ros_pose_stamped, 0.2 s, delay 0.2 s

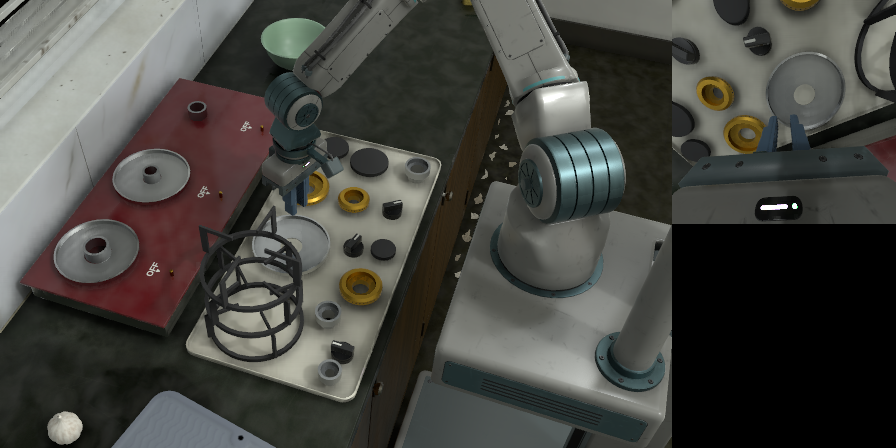R 481 -51 69, 1 0 -100, 34 94 0, 17. Camera 100 828 1067, 22 -64 -74, -94 -34 1
pose: {position: {x: 0.4814, y: -0.0505, z: 0.0694}, orientation: {x: 0.173, y: 0.985, z: 0.000, w: 0.004}}
gripper: {position: 0.0171}

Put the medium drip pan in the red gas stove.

pose: {position: {x: 0.4520, y: -0.0682, z: 0.0405}, orientation: {x: 0.173, y: 0.985, z: 0.000, w: 0.002}}
